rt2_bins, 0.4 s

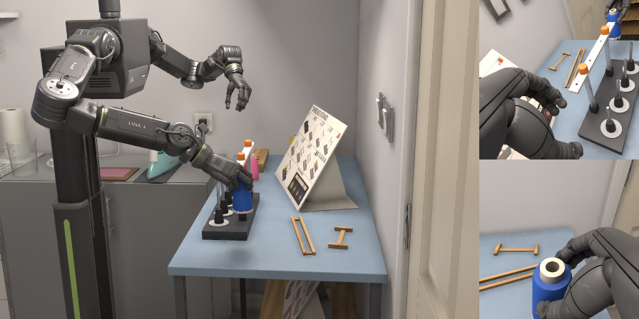R 491 -348 1033, 32 54 -78, 87 -50 1, 36, tips 12 14 104, 20 62 105, 6 64 105, -8 34 48, -18 34 43. L 408 113 1155, -22 -26 -94, -77 64 0, 40, tips 13 -13 104, 20 -66 105, 6 -65 106, -8 -34 55, -18 -32 50. Base. Camera 680 -1673 1449, -14 96 -25, 99 14 -3

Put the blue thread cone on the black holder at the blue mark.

0 98 137 147 127 129 158 187 129 128 128 128 128 128 128 128 128 128 128 128 128 129 127 128 128 128 128 128 128 130 128 128 128 128 128 128 128 128 128 128 128 128 128 128 128 128 128 128
